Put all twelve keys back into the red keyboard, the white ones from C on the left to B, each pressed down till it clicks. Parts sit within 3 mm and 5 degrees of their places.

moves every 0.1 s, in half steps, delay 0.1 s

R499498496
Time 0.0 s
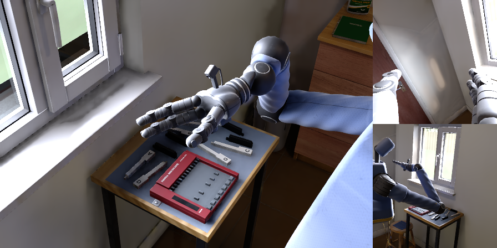C540 R500652432424507436444542572152t500408677i515590678m485590678e582728555

B497500506
B491500521
B484499538
B478499550
B476499555
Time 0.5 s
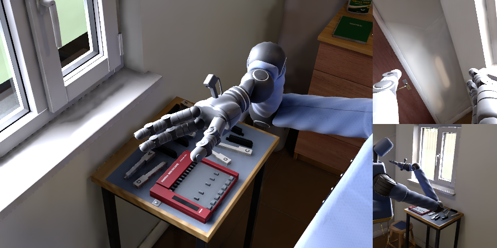C540 R502652415430507429437542565152t500408677i515590678m485590678e572727545

R501500497 B479499549
B486500535
B493500516
hold
hold
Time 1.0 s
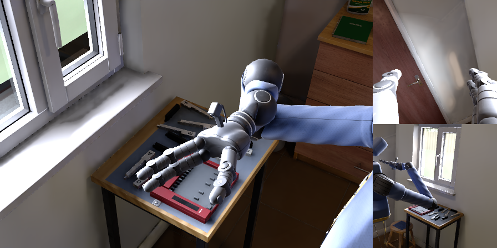C540 R506652397438507422431542559152t500408677i515590678m485590678e563728534

hold
hold
hold
hold
hold
R501500497498500494500t500508500i500492500m500492500
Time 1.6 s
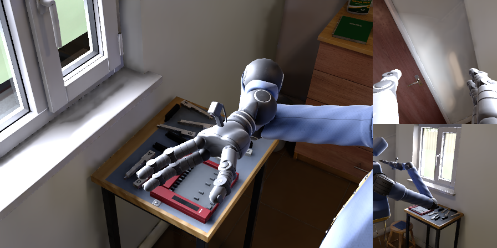C540 R506652397438507422431542559152t500408677i515590678m485590678e562728534

R499504496494500485500t500512500i500488500m500488500
R498506501487504470500t500511500i500489500m500489500
R500506510481506457500t500509499i500490499m500490499
R500504522471510447500t500506499i500489499m500489499
R498506533465514442500t500506500i500489500m500489500
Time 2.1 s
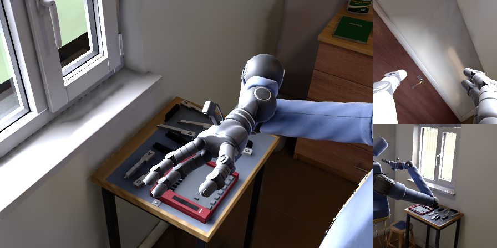C540 R506653399438513422446565554128t500423677i515574678m485574678e562721538

R497510538461516439500t500506500i500488500m500488500
R498512540460516438500t500507500i500488500m500488500e524496532
R499522542461518439500t500508500i500488500m500488500e528500527
R499530544463520438500t500509500i500488500m500488500
R498542550466522439500t500509500i500488500m500488500e550480560
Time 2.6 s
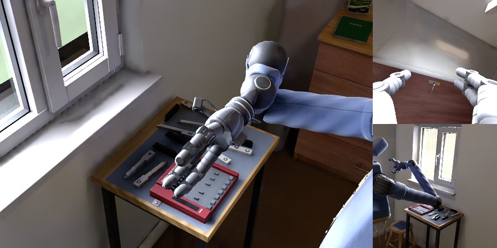C540 R506658410436521426500596527099t500434677i515555678m485556678e568719547

R498552554467524438500t500509500i500488500m500488500e562464577
R499560559471526440500t500509500i500488500m500488500e559472566
R498566562474528440500t500510500i500488500m500488500e557482555
R498572564476530444500t500510500i500488500m500488500e572462567
R501576569480532446500t500512500i500488500m500488500e572458567
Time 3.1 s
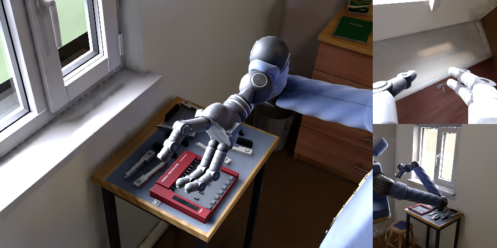C540 R505674427435537434555583492066t500448677i515537678m485537678e584710564

R507578575484532448500t500512500i500494500m500494500
R507580578485532450500t500512500i500495500m500495500
R510576578487534453500t500512500i500496500m500496500e563476542
R514574580491534455500i500499500m500499500e580426564
R519570584492536457500t500506499i500494499m500494499e588406569
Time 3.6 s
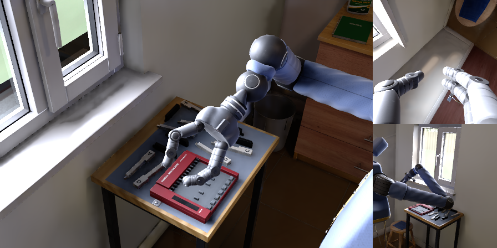C540 R507696449437557446578548460037t500467677i515527678m485527678e602701578

R524570588494536458500t500503500i500499500m500499500e585408558
R527570590493538461500t500505499i500497499m500497499e581434544
R531568592494538463500t500512497i500492498m500492498
R536564592497538463500t500501500i500500501m500500501e564472527
R539562589498536465500t500498501i500503501m500503501e567448527
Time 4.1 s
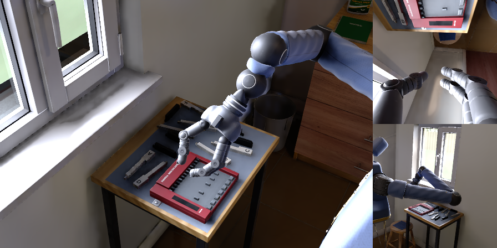C540 R516718477446576464568514428020t500478675i515521677m485520677e622686589

R543556592499538467500m500505501e563450522
R550554594499540467500e560472517
R555550591500540468500
R556548590501538470500e557480512
R560542588500538471500e561456512
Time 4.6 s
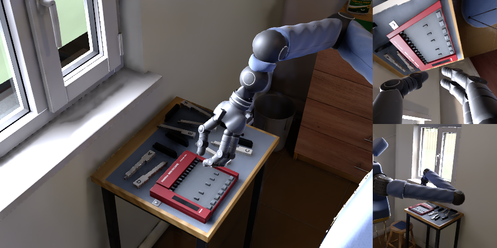C540 R528732500458588478542497409029t500473676i515525678m485525678e639677593

R563538585501538473500e560458510
R567536585504538473500e559478508
R573534586503540472500e554488504
R578532587503542472500e561474504
R585528585504542473500
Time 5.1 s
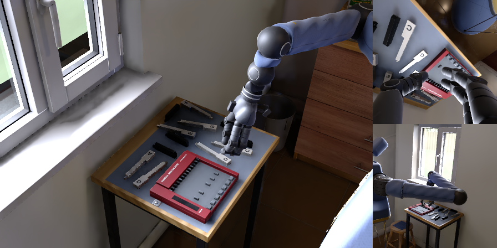C540 R547742525475596490505491401029t500473676i515525678m485525678e655669595

R586524577505540475500
R583518572505538475500e558424499
R572514560504534478500e545416496
R563508549505528482500e536428492
R551504536504522485500e528444495
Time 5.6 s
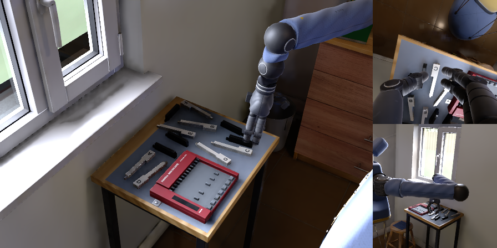C540 R569749545493600498469496405029t500473676i515525678m485525678e670652595

R539504525502516489500e517458493
R526502516503510493500e513466494
R514500507502506496500e509476496
R506496501e506488498
R502496499e501492497
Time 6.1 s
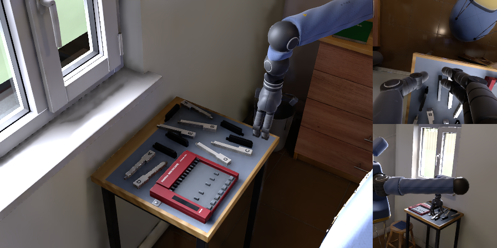C540 R577750550500600500458500409029t500473676i515525678m485525678e672643593

Re502500499
R501498497
hold
hold
hold
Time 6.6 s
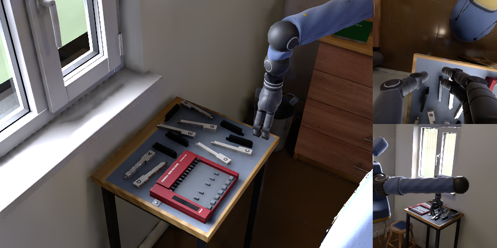C540 R577750550500600500458500409029t500473676i515525678m485525678e672643593

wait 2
R499496496
R498494494
hold
R501496497
hold
R501498497
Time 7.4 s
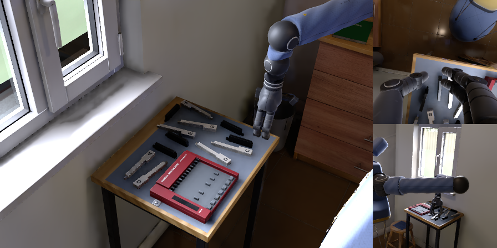C540 R577750550500600500458500409029t500473676i515525678m485525678e672643593

R501506497e502500499
R503516498e501494497
R506526498e503492498
R508534497e503488498
R509540499500500500500e499490498
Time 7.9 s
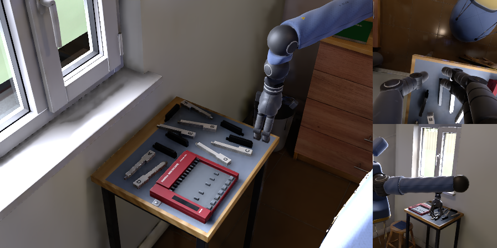C540 R578756550500600500458500409029t500473676i515525678m485525678e671640593

R507540500e497500499
R498530504e499512503
R486520507
R472510512
R465502512
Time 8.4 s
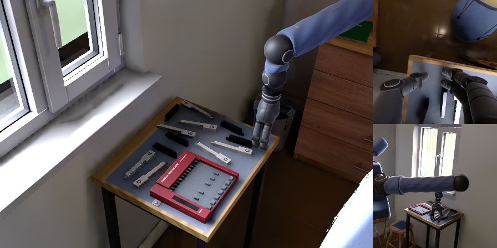C540 R575764553500600500458500409029t500473676i515525678m485525678e667641593

R465496512
R469496511
R480498506
R489498502
hold
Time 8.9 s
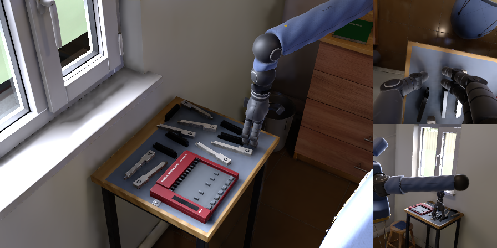C540 R569764555500600500458500409029t500473676i515525678m485525678e662641593

hold
hold
R502482496
R502466492
R486462469500498500500e482476495
R467468448e453476495
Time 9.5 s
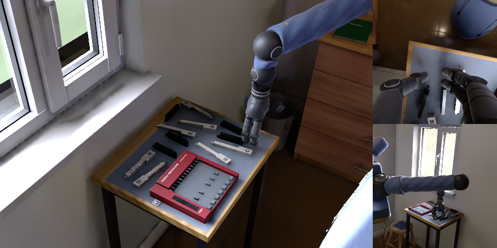C540 R569760554500600500458500409029t500473676i515525678m485525678e661638593

R459482440502496499500e436486495
R465496449e444496497
R478502464
R489500481
R498498489
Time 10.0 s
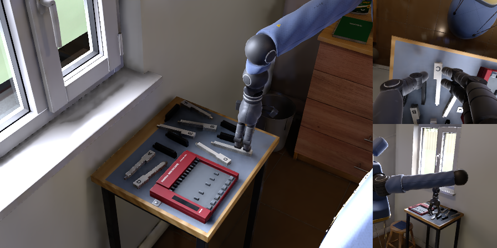C540 R561757542500600501460501408029t500473676i515525678m485525678e648635592

hold
hold
hold
R499498498
hold
hold
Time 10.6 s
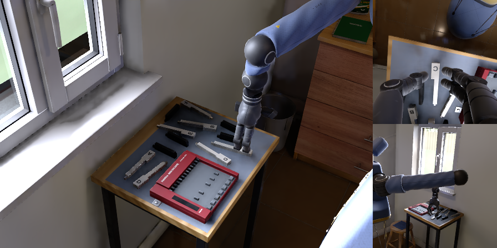C540 R561757542500600500460500408029t500473676i515525678m485525678e648635592

hold
R501504497500498500500
R499512496
R499520496
R501524497
R501524497
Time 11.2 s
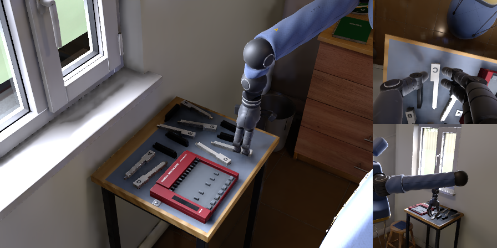C540 R561762542500600500461500408029t500473676i515525678m485525678e647638592

R501520497
R501512497
R501504497500500500500
hold
Ri500501500
hold
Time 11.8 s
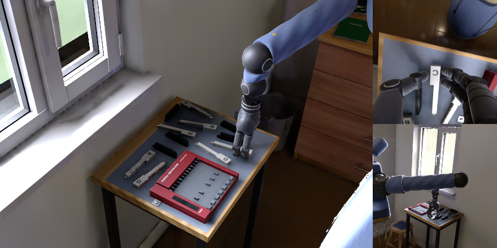C540 R561764541500600500461500408029t500473676i515525678m485525678e646640593

hold
Rt500504500i500496500m500496500
hold
Ri500496500m500496500
Rt500504500i500496500m500496500
Rt500504500i500496500m500496500
Rt500505500i500496500m500496500
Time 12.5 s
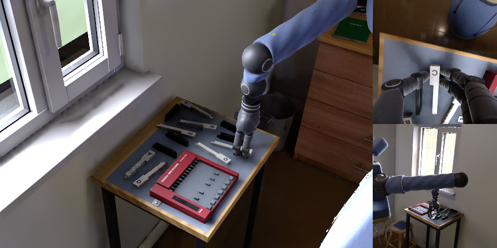C540 R561764542501600501461501408021t500476677i515519678m485520678e646640592

Ri500496500m500495500
Rt500501500i500501500m500499500
Rt500505498i500498499m500498499
Rt500509497i500495498m500495498
R501504497t500512496i500492497m500493497
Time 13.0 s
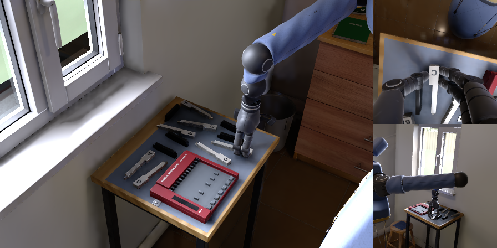C540 R561764542501600501461501408019t500477676i515518678m485518678e645640592

hold
hold
Rm500493498
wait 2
R499486496
R499464496e516480499
R495430489e515458494
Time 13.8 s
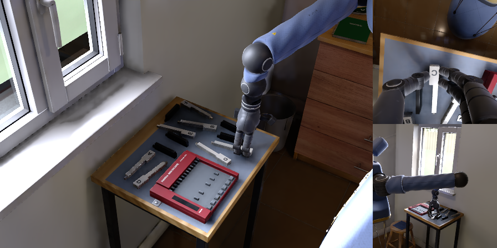C540 R561762542500600500461500408018t500478676i515518677m485518678e647638592

R488412475e503448491
R468434442499504498500e457462486
R451470410498506497500e410482481
R441494392497508495500e389492479
R440500391496508498500e386498471
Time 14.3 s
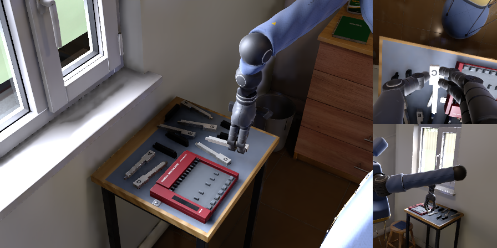C540 R551749525502600499458500409018t500478676i515518677m485518678e630629587

R440500391497508499500e389504469
R443498391497508499500e390506463
R443498391496508498500e391506458
R443500391496508498500e394502451
R442500394497508499500e398472436
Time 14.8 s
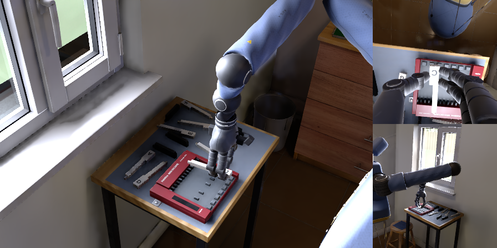C540 R534750493504600497450499413018t500478676i515518677m485518678e598628575

R447500401497506499500e407472435
R458504420497506499500e429496452
R471514443
R485516471498502501500
R496514491
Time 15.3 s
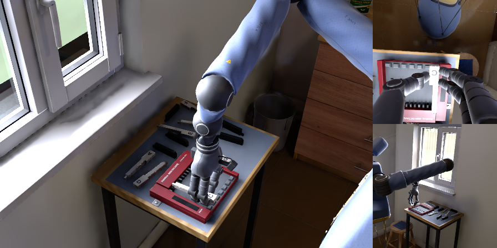C540 R525752478505600496447499415018t500478676i515518677m485518678e580626563

R501508497
hold
hold
hold
hold
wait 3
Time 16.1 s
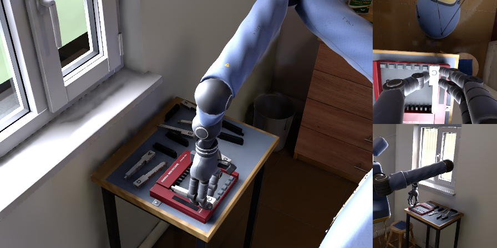C540 R525754478504600495447498415018t500478676i515518677m485518678e579627563

R498500504502502499500
R496504508501502497500
R496508505
R498508501501500497500
R499508498
R498506497t500509497m500492497
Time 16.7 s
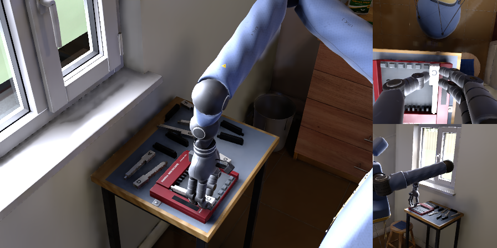C540 R525755480506600495446499416018t500478676i515518678m485518678e579629563

R498504497
R498500497
R498498497499500498500
R497498499497500495500
R497500499
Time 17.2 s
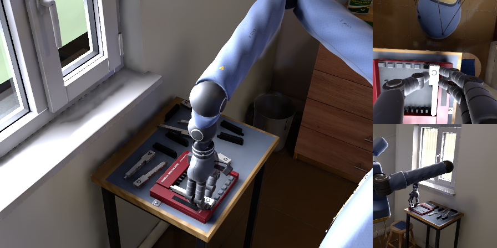C540 R524756480508600494446499416018t500478676i515518678m485518677e578630563

R497502499499500498500
R499502498
hold
hold
hold
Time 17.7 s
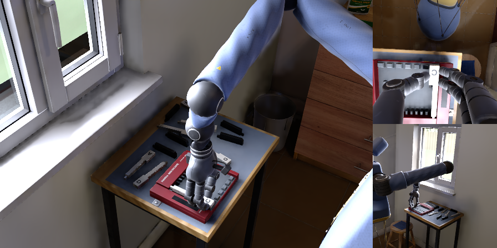C540 R524757480509599494446499416018t500478676i515518678m485518677e578631563

R499498498500498500500
hold
R499498498500498500500
hold
hold
Rt500505499i500496499m500496499
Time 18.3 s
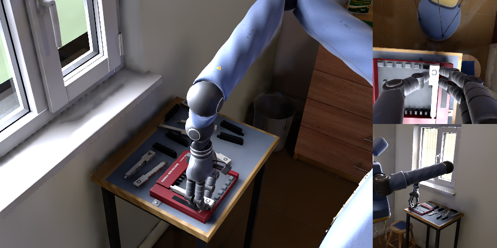C540 R524757480509599494447499415018t500477676i515518678m485518677e578631563

Rt500501500i500499500m500499500
Rt500499500i500501500m500502500
Rt500498500i500503500m500503500
Rt500497500i500504500m500504500
hold
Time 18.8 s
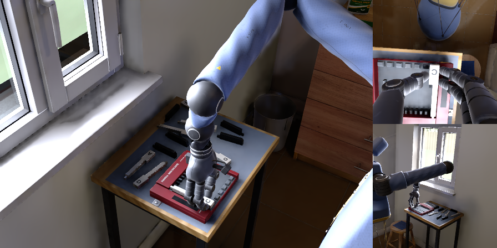C540 R524757480509599494447499415023t500474677i515521678m485520677e578631563

Rt500500499
hold
hold
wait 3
R497486499503500501500
R495476503504500499500
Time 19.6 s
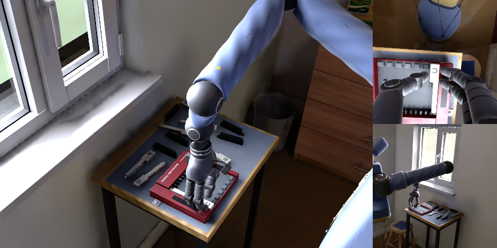C540 R524756480509599494447500415025t500475676i515523678m485522677e578630563

R485480517513500501500i500502499m500502500e488468479
R475492534520500501500t500499501i500502500e474464465
R470500537523500501500m500502500e466450450
R473508535523500501500e465446444
R485516520516500502500i500501500e472474463
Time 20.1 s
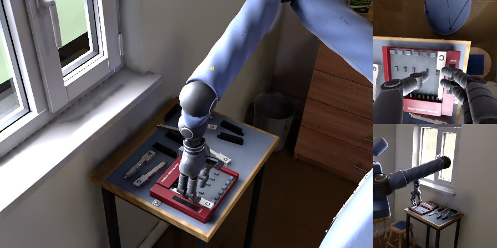C540 R518755489508599510447513416028t500474677i515524678m485524678e571618553

R495522506e484504487
R500520500
R501518502m500502502
R502518503i500503502m500503502
Ri500504503m500504503
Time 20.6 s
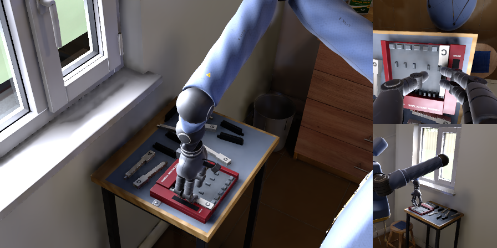C540 R517757489507599511447513416026t500473677i515522676m485522676e570618551

Ri500505503m500505503
Ri500506504m500506504
R502514503i500507504m500507504
R502502503i500508504m500508504
R501486504503498498500i500508504m500509504
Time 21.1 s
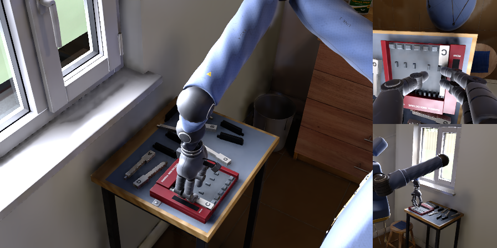C540 R517756490507599511447513416028t500473677i515524678m485524678e571618552

R487466509503486498500i500507503
R472450516501470497500i500502500m500502500
R456462528498454497500i500497498m500497498e509466492
R447486539498442497500i500496498m500496498
R440500543498436497500
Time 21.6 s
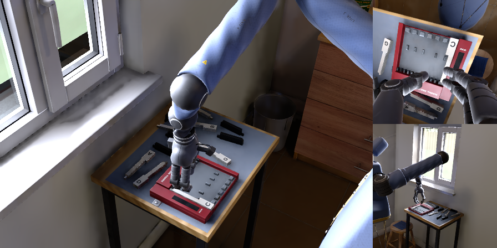C540 R508749496506599512477513404031t500473677i515527679m485527679e572611549

R440500543498436497500
R440500543498436497500e492492488
R442500542499436498500e490490485
R440500541499434498500e489492483
R442500542499434498500e486496483
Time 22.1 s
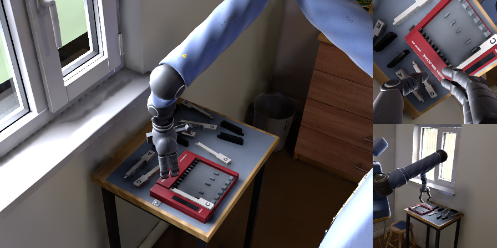C540 R490750510503599512542510410030t500473677i515526678m485526678e570608546

R442500542499436498500e485498481
R445504540502442499500m500499500
R459516528502456499500
R475528517500470500500
R488528508
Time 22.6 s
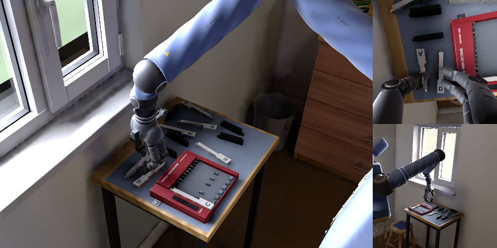C540 R479754518500599512574508433030t500473677i515526678m485526678e565609541

R496516501501496502500
R501506497
hold
hold
hold
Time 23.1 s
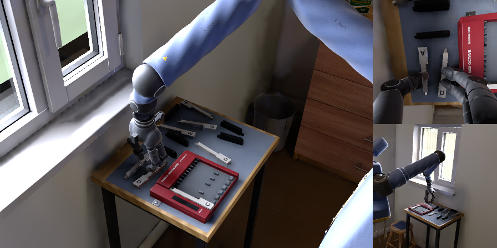C540 R479756519499599512575508435030t500473677i515526678m485526678e565611542

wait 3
R499510498
R498522501
R500522500500502500500
R499512498
R497504495
